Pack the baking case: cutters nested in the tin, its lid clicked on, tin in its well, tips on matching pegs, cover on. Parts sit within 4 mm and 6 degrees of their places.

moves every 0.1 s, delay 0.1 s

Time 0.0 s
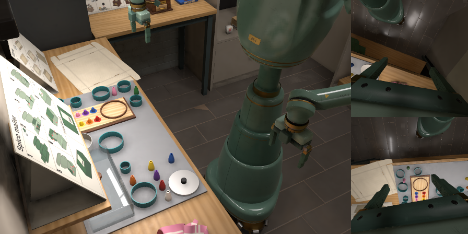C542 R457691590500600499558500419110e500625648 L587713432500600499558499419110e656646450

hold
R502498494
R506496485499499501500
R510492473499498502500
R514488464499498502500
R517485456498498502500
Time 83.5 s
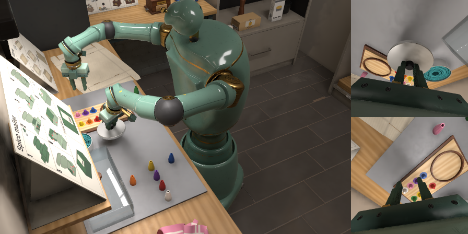C542 R386741558500600500600500495039e415700624 L426750506474594521439501421021e492676445

L468503511499481501500
L468503510500482501500
L468503509500482501500
L468503507499481501500
L468503506499481501500
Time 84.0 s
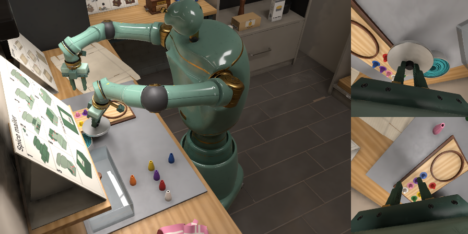C542 R386741558500600500600500495039e415700624 L409752511468594511470501405021e480676461

L468503505500481501500
L472503502500481501500
L477503499499482501500
L483502498499485501500
L490501498499490501500
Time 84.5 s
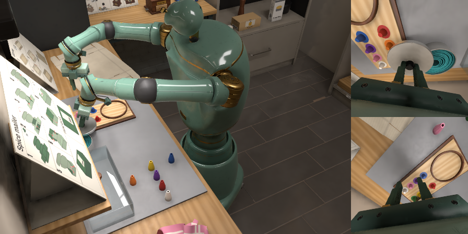C542 R386741558500600500600500495039e415700624 L393754513466594498507500400021e471681479

L495499498500495500500
L499499499500498500500
hold
hold
L501498492e503494496
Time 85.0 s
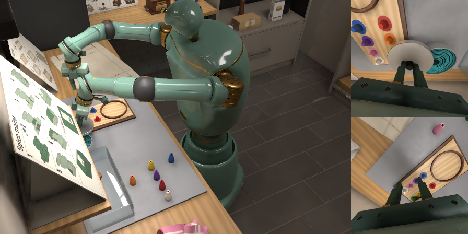C542 R386741558500600500600500495039e415700624 L392754513466594496512500401021e471682481

L502498482e504494489
L503499472
L504500465
L504501466
L504503472
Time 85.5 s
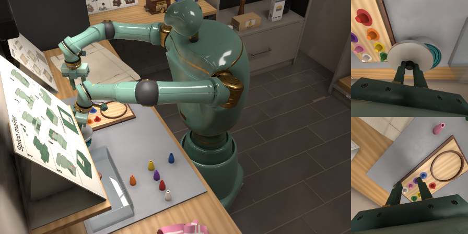C542 R386741558500600500600500495039e415700624 L393754498466594496512500401021e474680471

L503503482
L502502490
L501502496
L500504499
L500505501
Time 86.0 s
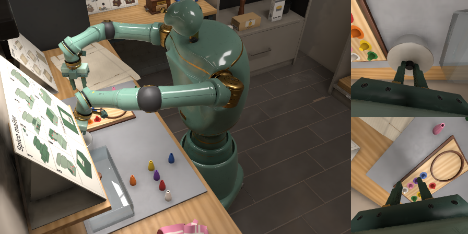C542 R386741558500600500600500495039e415700624 L394756492466594496512500401021e476681467

L501505501
L501505500
L501507500
L501508500
L501509499
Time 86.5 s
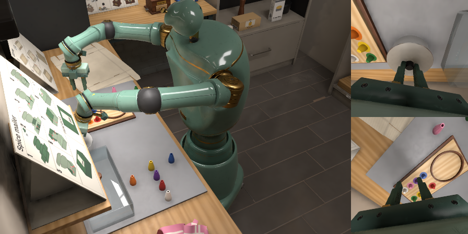C542 R386741558500600500600500495039e415700624 L394759493466594496512500401021e475683467

L501509499
L501511499
hold
L501509498
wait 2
L501504498
L501500498
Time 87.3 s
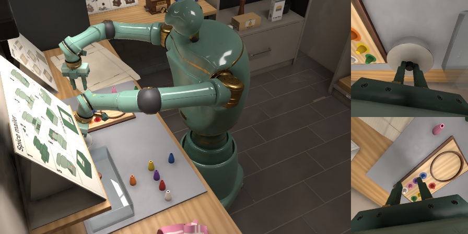C542 R386741558500600500600500495039e415700624 L394759493465594496512500401021e475684467

L501497498
L501493498
L501483500e502488502
L502475503500501500500
L507475514500508500500
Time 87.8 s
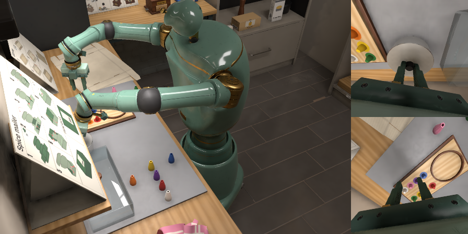C542 R386741558500600500600500495039e415700623 L394756492466594496512500401021e475682467

L513478526500514500500
L518481537500517500500
L523485546500518500500
L525489550500518500500e501487508
L526492550500518500500e499488512
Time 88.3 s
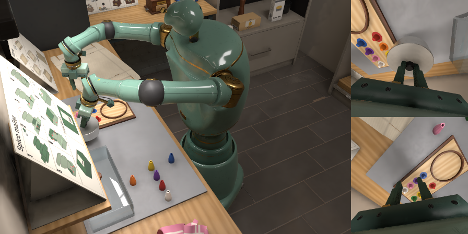C542 R386741558500600500600500495039e415700624 L402745511466594505484500401021e478672468

L526495550500518500500
L526497551500517500500
L526501551501517500500
L525505548501518500500
L522508540500518500500
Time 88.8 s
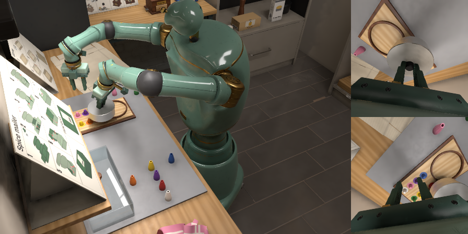C542 R386741558500600500600500495039e415700624 L415744535469594515455499410021e476670475

L517509532500517500500
L511508520500514500500
L506505510501510500500
L503502504501505500500
hold
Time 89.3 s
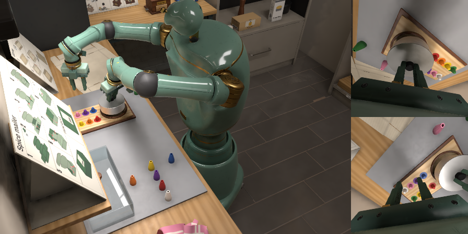C542 R386741558500600500600500495039e415700624 L422749550475594523432500426021e473676479

hold
L501500502
L501502504
L501504504
L501505502
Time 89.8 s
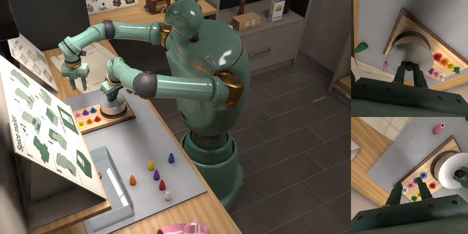C542 R386741558500600500600500495039e415700624 L422750552475594523431500427021e472677480

L500506500
L501508499e499501502
L501507499
L501505500500500500515
L501503500
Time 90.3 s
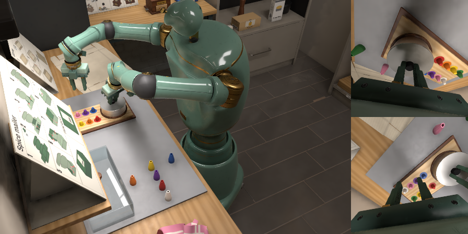C542 R386741558500600500600500495039e415700624 L422754552475594524431500427021e472678481

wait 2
L500500500
L500497500
L500492500
L501485500
L502481498
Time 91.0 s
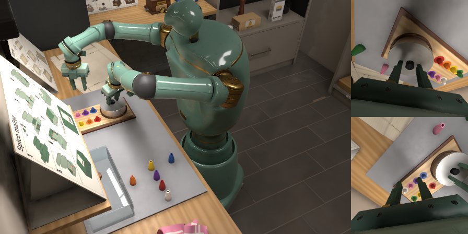C542 R386741558500600500600500495039e415700624 L422753552475594523431500427036e472678481

L506483487
R502500500 L511489473500499500504
R510500497500502500500 L515492460500498500500
R520501495500503500500 L519493453500498499500
R531503492500503500500 L520494450
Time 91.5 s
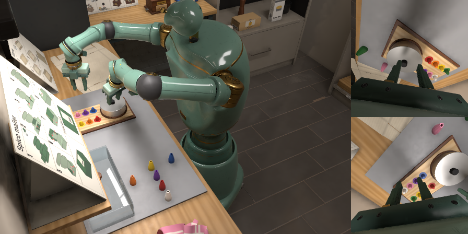C542 R388741558500600500600500494039e415700624 L426746541474594523433500426040e477672470

R539506489500502500500 L520495449499498500500e528493457
R544508488500502500500e500500499 L520495449e532494460
R547510487500503499500 L520495449500498499500e535498461
R548512487500503499500 L520496449
R548512487500503499500 L520496449500498499500
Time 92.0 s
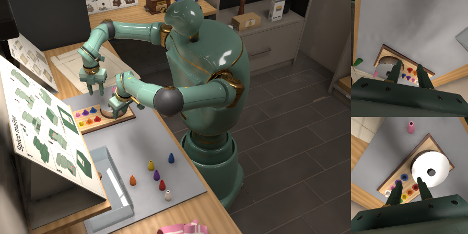C542 R409745552500600500599500489039e415700624 L437743514473594522435500424040e494670447

R548512487500503499500 L521496449
R546513487500503500500 L521497449499499499500
R541513489500502500500 L520497449499498499500
R534511491500502499500 L519497449
R524507494499502499500 L520497449500498500500e545509483
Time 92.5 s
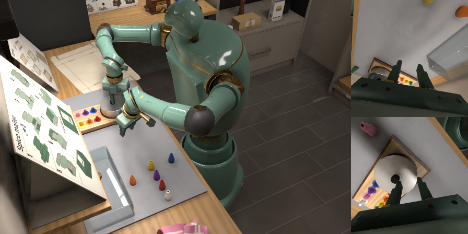C542 R433752546499600500599501483039e413701615 L448741486473594521437500422040e517674429

R515504496 L520497449500498500500
R507502498500501500500 L520497449
R503501500 L520497449499498499500
L519497449
L519498449499498500500
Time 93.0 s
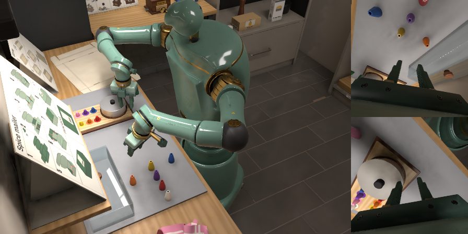C542 R440755544500600500598500481039e413702611 L459739458472594521440500420040e541681422

R500499500 L520498448500498500500
L520498448500498499500
L519498449499498499500
L519498449499498500500e518506501
L520498448e514505501
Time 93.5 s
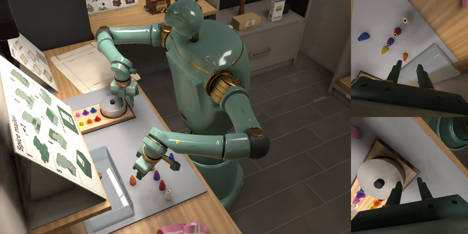C542 R440755544500600500598500481039e413702611 L469738431472594520443500418040e557688421

L520498448499498500500e510504500
L519499448e506504501
L520499448499498499500e501501500
L520500449500498499500e497499500
L519500450500498500500e493498499
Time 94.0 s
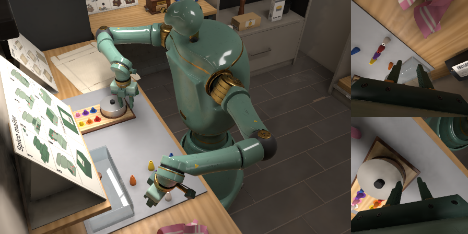C542 R440755544500600500598500481039e413702611 L480737403471594519445500416040e562690422

L517501455499498500500e491498499
L514501462498498500500
L510501473499498500500
L507501484
L503500492499499499500
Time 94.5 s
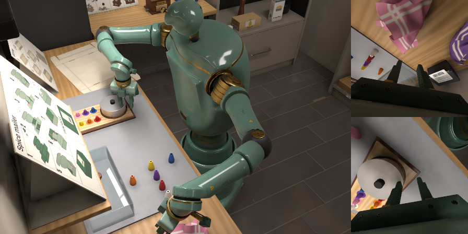C542 R440755544500600500598500481039e413702611 L489738381470594519448500415040e557689421

hold
hold
hold
R501498500
R501496500
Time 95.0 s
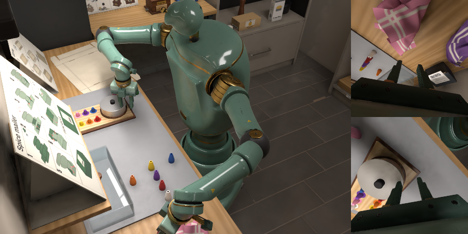C542 R440755544500600500598500481039e413701611 L489738379471594518448500414040e556689421

R500493500
R500490501
R500487501
R501485500
R501487500
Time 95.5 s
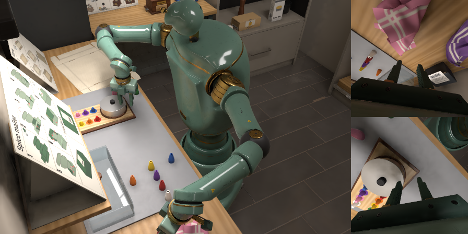C542 R440751544500600500598500481039e413698611 L489738379471594517448500414040e556689421

R500490500
R500494500
hold
hold
B500499500
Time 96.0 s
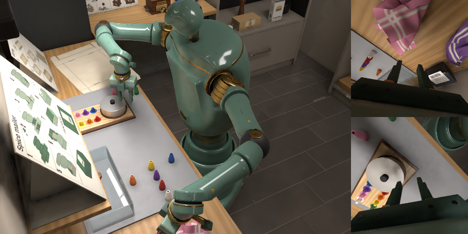C542 R440746543500600500598500481039e413695611 L489738379471594517448500414040e556689421

B499494502
B498483505
B498472509
B497461512
B495452515
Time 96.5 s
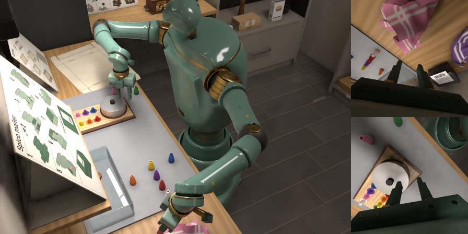C542 R438746550500600500599500483039e410695615 L489738387470594517450500413040e556689428

B495446517
B495442518
B495440519
R500500501 B495442518
B495446517
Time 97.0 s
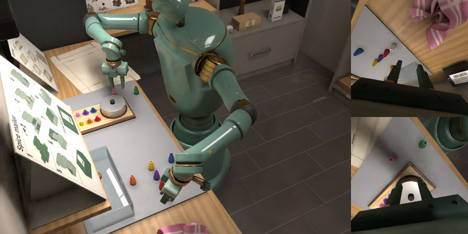C542 R427746571500600500599500489039e395695634 L489738412469594515456500410040e553689456

B495452515
B496461512
B497472509
B498483505
hold
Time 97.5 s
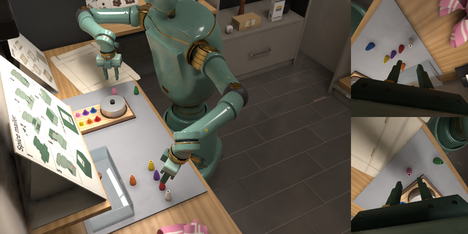C542 R419746586500600500600500494039e383695648 L488738430469594513460500408040e550689479

hold
hold
hold
hold
hold
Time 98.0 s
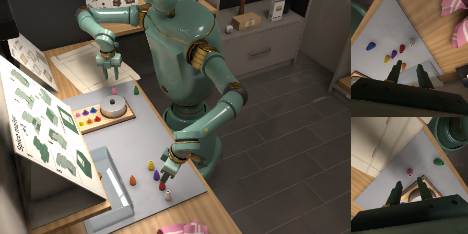C542 R418746587500600500600500494039e382695649 L488738430469594513460500408040e549689481

hold
R500506500 L503505500
R500513500 L505510500
R501519499 L503515499
R501521499 L501519500
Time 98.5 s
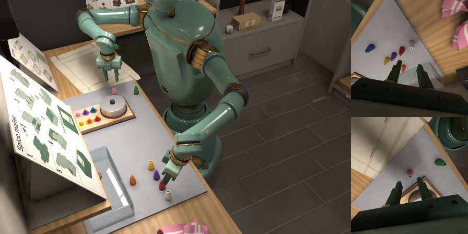C542 R418750586500600500600500494039e382697649 L490741430469594513460500408040e550690481

R501517500 L500524500
R501510500 L501528501
R500504500 L501530500
R500501500 L501531500
L500529500
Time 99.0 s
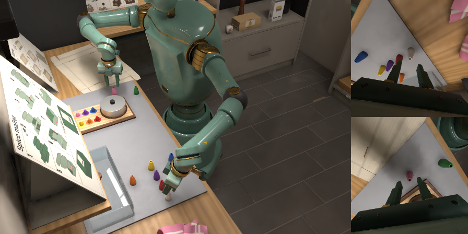C542 R418757586500600500600500494039e382702649 L490758430469594514460500408040e549695480

L500525501
L500520501
L501516500
L501511500
L500507500
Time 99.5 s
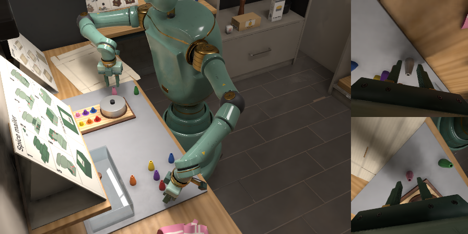C542 R419757586500600500600500494039e382702649 L490768430469594514460500408040e547698480

L500503501
hold
hold
L500499500500500500482
hold
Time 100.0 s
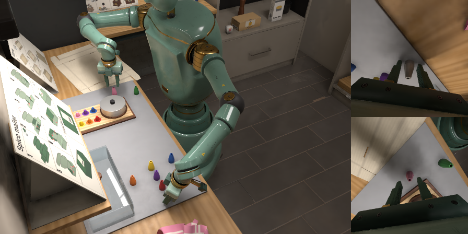C542 R419757586500600500600500494039e382702649 L490769430469594513460500408039e547698479

hold
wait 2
L500497500
L500493500
L501486501e504494501
L501479501e504491501
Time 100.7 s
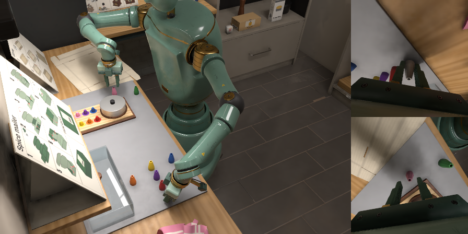C542 R419757586500600500600500494039e382702649 L489768430469594513460500408026e547698479

L501475500
L499475502
L490479510500498500500
L479482520500496500500
L470485529500495500500
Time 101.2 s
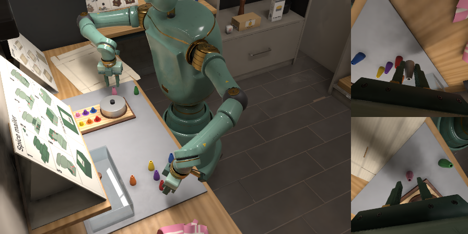C542 R419757586500600500600500494039e382702649 L488756432468594513462500408026e550694480

L465488534501496500500
L462490536501496500500
L461492537500495500500e489491497
L461493537500495501500e485489497
L462493537501496501500
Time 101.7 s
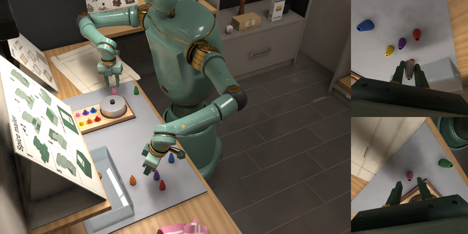C542 R419757586500600500600500494039e382702649 L468750449468594510470500405026e548691480

L462495537501496500500
L462496536500495500500
L461496536500495500500
L461496537500496501500e469486500
L462496537500496501500
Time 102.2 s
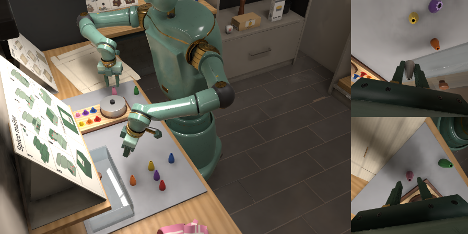C542 R419757586500600500600500494039e382702649 L447748469467594507479500402026e535686478

L462496537500495500500
L462499536500495500500
L461498536500495501500
L462497536500495501500e458490511
L462497536500496501500e457488515
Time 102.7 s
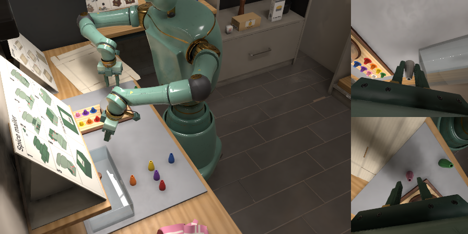C542 R418757586500600500600500494039e382702649 L423747491466594504489500401026e509678482

L461499537500496500500
L461499537500495500500
L462500536500495501500
L462500536500496501500
L461501536500496501500e459499530
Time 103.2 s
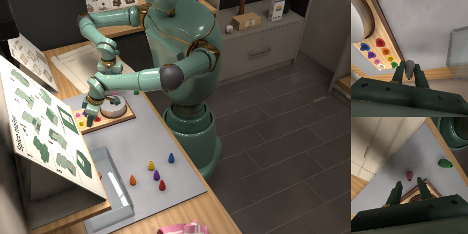C542 R418757586500600500600500494039e382702649 L404747508466594501497500400026e490676491

L461502536500495501500
L461502536499495501500
L462502536499495501500
L467503532500496501500
L473504525500496501500
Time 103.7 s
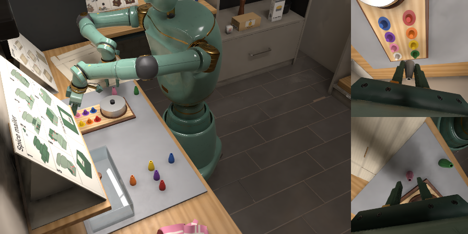C542 R418757586500600500600500494039e382702649 L382748528467594498506500400026e468678510

L481504516500496501500
L488503510500497501500
L495501505
hold
hold
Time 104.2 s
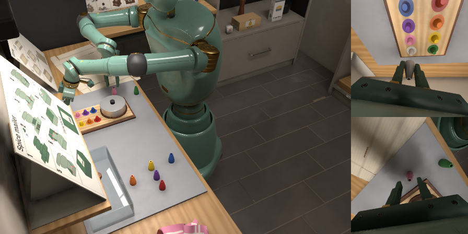C542 R418757586500600500600500494039e382702649 L373750537466594496512500401026e460683521

hold
hold
L502504499
R501501501 L503509498e500501499
R501505501 L502513498
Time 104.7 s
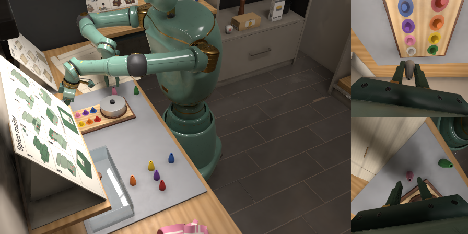C542 R418757586500600500600500494039e382702649 L373752537466594496512500401026e460683520

R501511501 L501515500
R501516501 L500518501
R501520501 L500518500
R501519501 L501516500
R501516500 L501513500
